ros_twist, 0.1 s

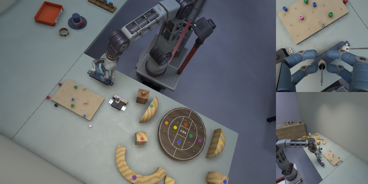R 721 -214 893, 33 -20 -92, -52 -85 0, 19, tips 18 -17 130, 18 18 131, -18 17 131, -18 -17 131. Base. Camera 1119 85 1781, -41 -8 -91, -45 89 12

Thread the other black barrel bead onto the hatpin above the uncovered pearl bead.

twist: {linear: {x: 0.034, y: -0.022, z: 0.119}, angular: {x: -0.03, y: -0.03, z: 0.04}}
gripper: {position: 0.019}
thumb: {thumb_x: 0.000, thumb_y: 0.000, thumb_z: 0.000}
index: {index_x: 0.000, index_y: 0.000, index_z: 0.000}
middle: {middle_x: 0.000, middle_y: 0.000, middle_z: 0.000}
ring: {ring_x: 0.000, ring_y: 0.000, ring_z: 0.000}
cmd_vel: {linear: {x: 0.000, y: 0.000}, angular: {z: 0.00}}
